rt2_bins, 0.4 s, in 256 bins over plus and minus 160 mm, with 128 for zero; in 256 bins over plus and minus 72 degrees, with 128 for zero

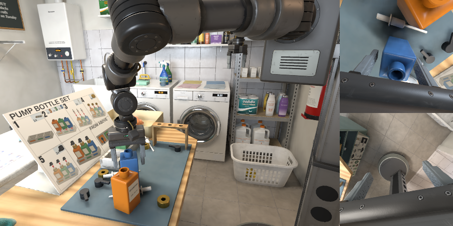R 369 -350 331, 0 0 -100, -42 -91 0, 110. L 444 482 88, 0 0 -100, 67 74 0, 78. Base. Camera -2 883 453, 54 -78 -32, -82 -57 -1

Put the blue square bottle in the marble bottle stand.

0 128 128 128 128 128 128 0 128 128 127 128 128 128 148 128 128 128
